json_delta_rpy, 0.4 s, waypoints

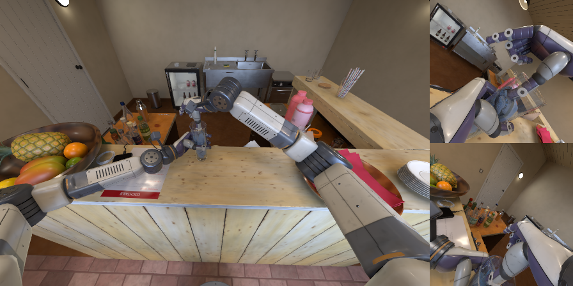R 602 119 1268, 15 27 -95, 69 66 30, 70, tips 15 -10 122, 15 106 123, 6 44 75, -10 40 66, -21 39 60. L 575 47 1201, 9 -99 -7, -100 -9 1, 30, tips 15 -6 124, 29 -58 128, 4 -44 124, -12 -55 121, -28 -73 110. Base. Head 2 42. Camera 133 3 1584, 74 3 -67, 3 -100 0

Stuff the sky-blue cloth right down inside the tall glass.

{"right": {"position": {"x": -1.0, "y": -1.1, "z": -0.6}, "rotation": {"roll": 0.1, "pitch": -0.1, "yaw": 0.1}, "grip": 0.69, "thumb": {"thumb_x": -1.8, "thumb_y": 2.8, "thumb_z": 0.5}, "index": {"index_x": 0.0, "index_y": 0.5, "index_z": 0.7}, "middle": {"middle_x": 0.0, "middle_y": 0.0, "middle_z": -0.7}, "ring": {"ring_x": 0.0, "ring_y": 0.0, "ring_z": 0.2}, "little": {"little_x": 0.2, "little_y": 0.0, "little_z": 0.2}}, "left": {"position": {"x": 0.1, "y": -0.3, "z": 0.2}, "rotation": {"roll": 0.0, "pitch": -0.4, "yaw": 0.0}, "grip": 0.15, "thumb": {"thumb_x": 1.8, "thumb_y": -24.1, "thumb_z": -1.1}, "index": {"index_x": -9.4, "index_y": 21.5, "index_z": -7.9}, "middle": {"middle_x": 0.6, "middle_y": 2.5, "middle_z": -1.4}, "little": {"little_x": 0.2, "little_y": -0.3, "little_z": 0.0}}, "base": {"forward": -0.1, "left": 0.0, "turn_left": 0.0}}
